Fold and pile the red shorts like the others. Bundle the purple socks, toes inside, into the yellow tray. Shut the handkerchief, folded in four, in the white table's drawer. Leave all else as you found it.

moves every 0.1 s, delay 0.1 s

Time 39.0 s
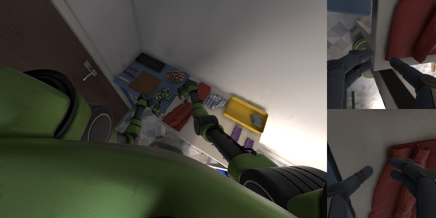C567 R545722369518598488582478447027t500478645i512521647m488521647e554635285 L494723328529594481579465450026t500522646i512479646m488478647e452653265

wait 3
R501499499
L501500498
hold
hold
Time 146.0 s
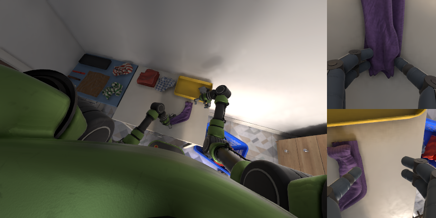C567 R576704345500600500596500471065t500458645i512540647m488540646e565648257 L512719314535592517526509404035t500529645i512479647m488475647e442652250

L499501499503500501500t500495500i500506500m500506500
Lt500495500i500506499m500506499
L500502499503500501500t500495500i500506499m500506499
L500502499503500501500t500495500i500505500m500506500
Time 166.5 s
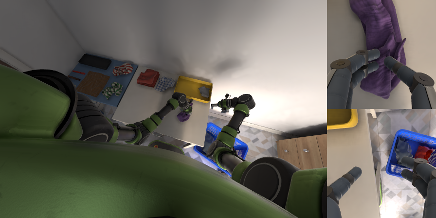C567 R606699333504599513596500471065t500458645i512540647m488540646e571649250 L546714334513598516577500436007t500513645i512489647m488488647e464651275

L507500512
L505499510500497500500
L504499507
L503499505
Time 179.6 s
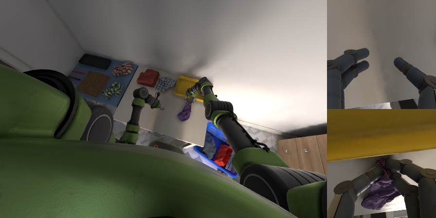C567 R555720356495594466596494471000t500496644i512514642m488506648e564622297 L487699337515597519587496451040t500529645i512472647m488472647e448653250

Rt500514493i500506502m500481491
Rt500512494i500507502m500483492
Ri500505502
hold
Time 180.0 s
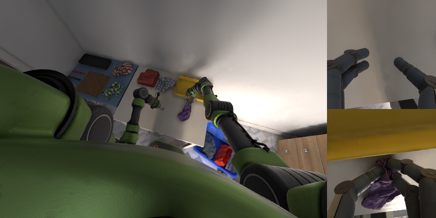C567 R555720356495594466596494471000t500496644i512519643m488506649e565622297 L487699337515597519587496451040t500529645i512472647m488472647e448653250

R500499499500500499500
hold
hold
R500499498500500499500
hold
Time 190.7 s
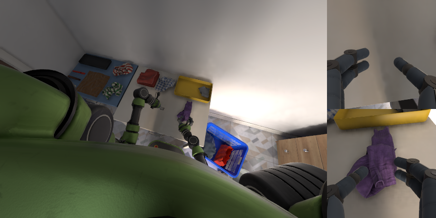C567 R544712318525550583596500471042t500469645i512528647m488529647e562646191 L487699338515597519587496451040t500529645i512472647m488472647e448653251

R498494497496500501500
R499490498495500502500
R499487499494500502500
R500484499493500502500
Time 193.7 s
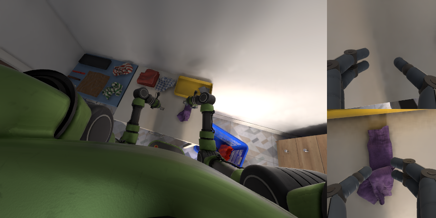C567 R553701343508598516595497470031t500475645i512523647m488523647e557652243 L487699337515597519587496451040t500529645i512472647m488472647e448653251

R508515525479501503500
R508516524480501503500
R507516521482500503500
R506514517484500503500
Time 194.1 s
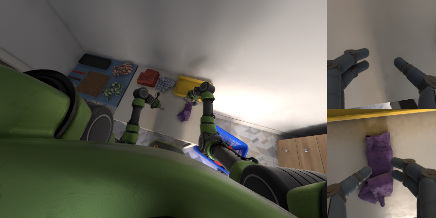C567 R555706350504600492595494470031t500475645i512523647m488523647e559646263 L487699337515597519587496451040t500529645i512472647m488472647e448653250

R504512513488500503500
R503509509491501502500
R501506505
hold
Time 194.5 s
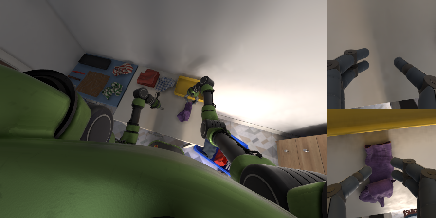C567 R557710355501597477595492471031t500475645i512523647m488523647e562638278 L487699337515597519587496451040t500529645i512472647m488472647e448653250

R500500500499500500500
hold
hold
hold
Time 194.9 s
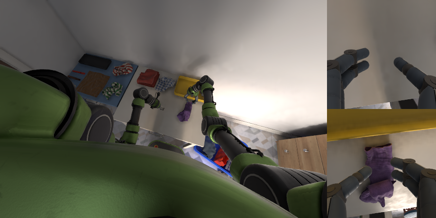C567 R557711356501597474595492471031t500475645i512523647m488523647e562636281 L487699337515597519587496451040t500529645i512472647m488472647e448653250

R500501499t500502500i500498500m500498500
R500504499t500510497i500493498m500493498
R500507499t500502499i500498499m500498499
R500510499500500499500t500510497i500492498m500492498
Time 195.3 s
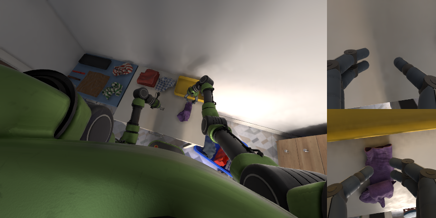C567 R557712356501597474595492471022t500480644i512519646m488520646e562636281 L487699337515597519587496451040t500529645i512472647m488472647e448653250

R500512499t500498502i500501501m500501501
R499514499t500503500i500498500m500498500
R499514499t500495502i500503501m500503501
R499513499500500499500t500497501m500502501
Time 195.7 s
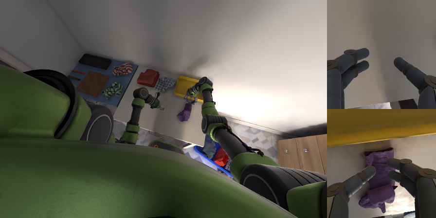C567 R557716356501597474595491471019t500482644i512518646m488518646e562635283 L487699337515597519587496451040t500529645i512472647m488472647e448653250

R500511499
R500508499
hold
hold
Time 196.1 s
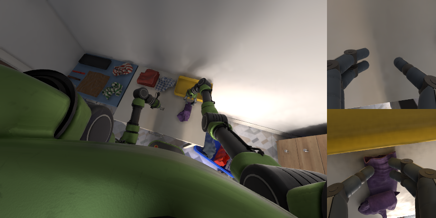C567 R557719356502596474595490471023t500480645i512519646m488520647e562633285 L487699337515597519587496451040t500529645i512472647m488472647e448653250

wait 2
Rt500498501
Rt500503500i500497500m500496500
Rt500504500i500496500m500495500
Rt500504500m500495500
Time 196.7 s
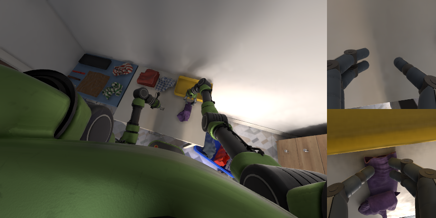C567 R557719356502597474595490471022t500480645i512519646m488519647e562633285 L487699337515597519587496451040t500529645i512472647m488472647e448653250

Rt500504501i500496501m500495500
Rt500504501i500496501m500495500
Rt500504500i500495500m500495500
Rt500505500i500494500m500495500
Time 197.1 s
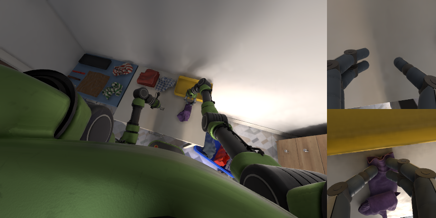C567 R557719356502597474595490471011t500486646i512515647m488513647e562633285 L487699337515597519587496451040t500529645i512472647m488472647e448653250

Rt500505500i500494500m500495500
R500501498t500505500i500494500m500495500
Rt500505500i500494500m500495500
Rt500505500i500494500m500494500
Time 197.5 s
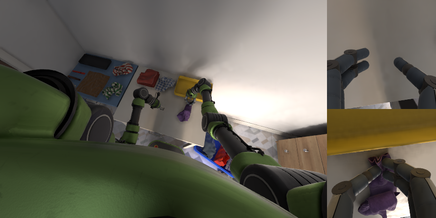C567 R557719356502597474595490471000t500491645i512509647m488508647e562633285 L487699337515597519587496451040t500529645i512472647m488472647e448653250

Rt500505500i500494500m500494500
Rt500506499i500492499m500494499
Rt500509496i500492496m500492496
Rt500521488i500482491m500482491
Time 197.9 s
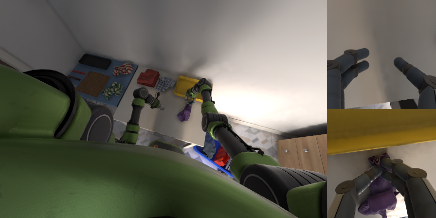C567 R557719356503597474595490471000t500493647i512507648m488506649e562633285 L487699337515597519587496451040t500529645i512472647m488472647e448653251

Rt500531480i500474486m500474485
Rt500532478i500473485m500472484
Ri500473485
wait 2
R499502498500500499500
R499502498499500498500
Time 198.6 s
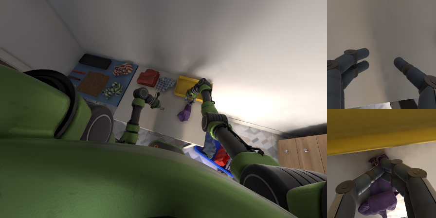C567 R557719356503597474595490471000t500495645i512506647m488504648e562633285 L487699337515597519587496451040t500529645i512472647m488472647e448653250

hold
R499501498499500498500
R500501498499500498500
R500501498499500498500
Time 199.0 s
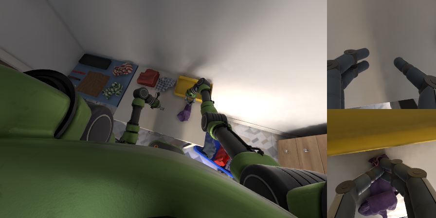C567 R557719356505596474595487471000t500495645i512506647m488504648e562633285 L487699337515597519587496451040t500529645i512472647m488472647e448653250

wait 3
R500501498
hold
hold
R500499497501500501500
R500497495503500501500
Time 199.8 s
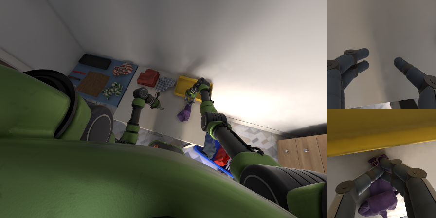C567 R557719356506596473595486471000t500495645i512505647m488504648e561633286 L487699337515597519587496451040t500529645i512472647m488472647e448653250

R499494494506500503500
R499490492508499504500t500529482i500475487m500475486
R499486490510499505500t500524486i500480490m500480489
R499484488512499505500t500518491i500484493m500484492
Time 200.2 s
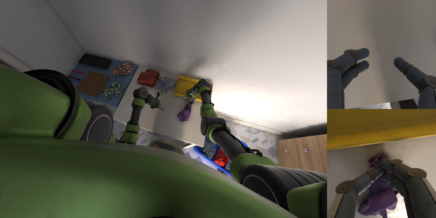C567 R556718355504597478595489471000t500495646i512505647m488504648e561637279 L487699337515597519587496451040t500529645i512472647m488472647e448652250

R498483487514499504500t500516492i500486494m500486493
R498484487515499503500t500519490i500484493m500484492
R497484487515500500500t500522488i500481491m500481490
R497486486516500498500t500525485i500479489m500479488
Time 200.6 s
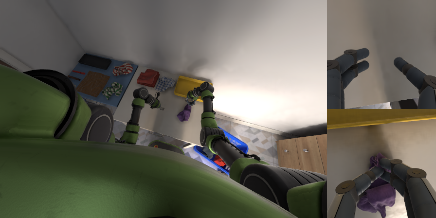C567 R556713352500600492596498471000t500495646i512505647m488504648e561644267 L487699337515597519587496451040t500529645i512472647m488472647e448653250

R496486486516500496500t500520489i500483492m500483491
R496487486517500495500t500516492i500486494m500486493
R496488486517500495500
R497489485517500495500
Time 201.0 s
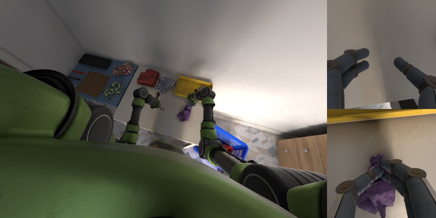C567 R555709348503600509596500471000t500495646i512505647m488504648e558650252 L487699337515597519587496451040t500529645i512472647m488472647e448653250

R497489485517500495500
R497489485517500494500
R496490485517500494500
R497491485517500495500
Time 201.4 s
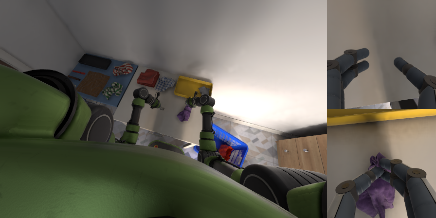C567 R554705345508596528596500471000t500495646i512505647m488504648e556653238 L487699337515597519587496451040t500529645i512472647m488472647e448653251

R497492487516500495500
R498493488515500496500
R498494490512500497500
R499496492509500498500
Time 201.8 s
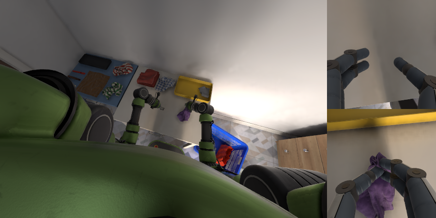C567 R553703341514589544596500471000t500495646i512505647m488504648e555653225 L487699337515597519587496451040t500529645i512472647m488472647e448653251

R499497495505500498500
hold
hold
hold
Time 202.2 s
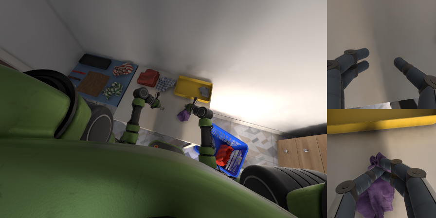C567 R553702340516585550596500471000t500495646i512506647m488504648e554653220 L487699337515597519587496451040t500529645i512472647m488472647e448653251

R499500497502500500500
R499501495504500499500
R498503492506500499500
R498504489508500498500
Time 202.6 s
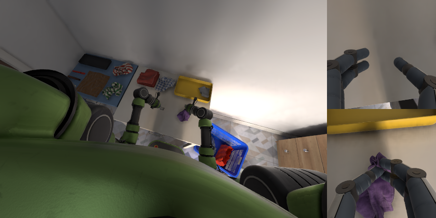C567 R553702339516584552596500471000t500495646i512506647m488504648e554653219 L487699337515597519587496451040t500529645i512472647m488472647e448653251

R497505487510500497500
R497506485512500496500
R496506484513500496500
R496507483513500496500
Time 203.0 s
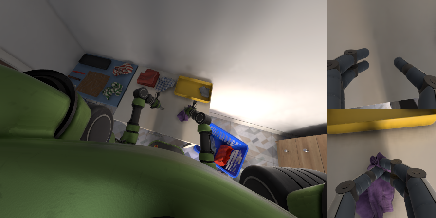C567 R552703336518578559596500471000t500495646i512506647m488504648e554652212 L487699337515597519587496451040t500529645i512472647m488472647e448653251

R496508483513500496500
R496508483512500496500
R496509483512500496500
R496509483512500497500
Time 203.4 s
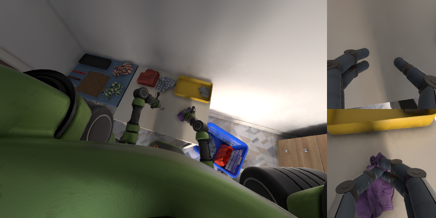C567 R551705331521568570596500471000t500495646i512506648m488504648e555650203 L487699337515597519587496451040t500529645i512472647m488472647e448653251

R495510482512500497500
R496510483512500497500
R496510483511500497500
R497510484510500497500
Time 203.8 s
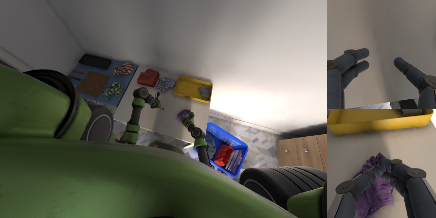C567 R549708326523558578596501471000t500495646i512506648m488504648e556648196 L487699337515597519587496451040t500529645i512472647m488472647e448653251

R498508487508500497500
R498506490506500497500
R499504494
hold
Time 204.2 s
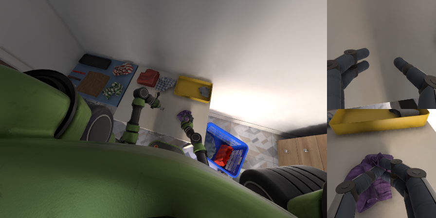C567 R549711323525550583596501471000t500495646i512506648m488504648e558647193 L487699338515597519587496451040t500529645i512472647m488472647e448653251

hold
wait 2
R499500498
R499501496501500500500
R498502495502500500500
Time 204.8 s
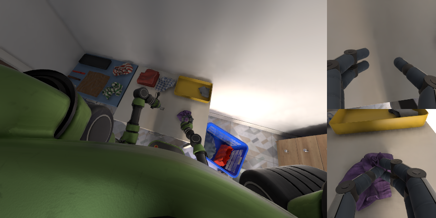C567 R549712322525548584596500471000t500495646i512506648m488504648e558646193 L487699337515597519587496451040t500529645i512472647m488472647e448653251

R498503494502500499500
R498502494502500499500
R499502494502500499500
hold
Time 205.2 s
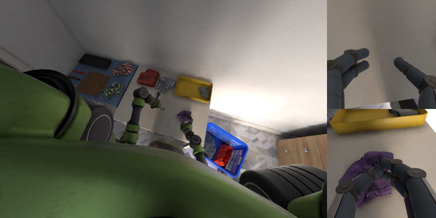C567 R548712320526547585596500471000t500495646i512506648m488504648e559646192 L487699338515597519587496451040t500529645i512472647m488472647e448653251

hold
hold
hold
hold
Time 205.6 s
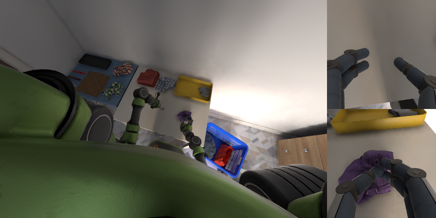C567 R548713319526546585596500471000t500495646i512506648m488504648e559646191 L487699338515597519587496451040t500529645i512472647m488472647e448653251

hold
R499500499t500507495i500494496m500494495
Rt500489499i500510499m500511498
Rt500477500i500520499m500522499
Rt500473501i500525500m500525500
Rt500481500i500519500
Rt500492500i500509500
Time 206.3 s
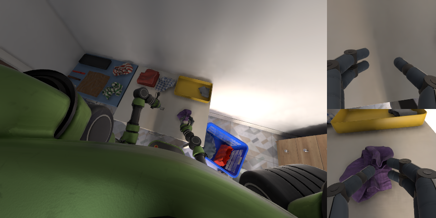C567 R548713319526546585596500471028t500476646i512521647m488521647e559646191 L487699338515597519587496451040t500529645i512472647m488472647e448653251

hold
Rm500501500
hold
R500499499
R499499498
R499499497
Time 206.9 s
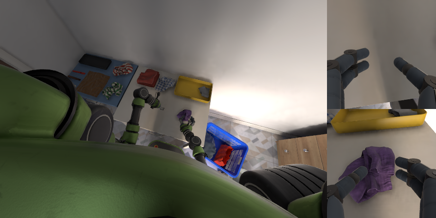C567 R548713319526546585596500471045t500468646i512530647m488531647e559646191 L487699338515597519587496451040t500529645i512472647m488472647e448653251

R499500496
R499500495
R498500494
R497499492
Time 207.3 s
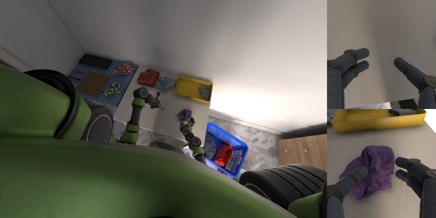C567 R548713318526546585596500471045t500468646i512530647m488531647e560646191 L487699338515597519587496451040t500529645i512472647m488472647e448653251

R497499490
R497498489
R497497490499500500500
R498496492497500501500
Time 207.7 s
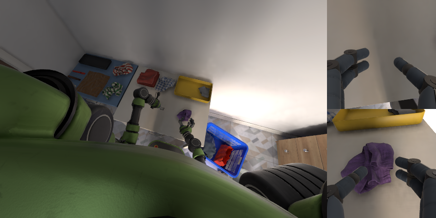C567 R547713316526546585596500471045t500468646i512530647m488531647e561645189 L487699338515597519587496451040t500529645i512472647m488472647e448653251

R498493495495500502500
R499490497493500503500
R499485498492500503500
R500482497491500503500
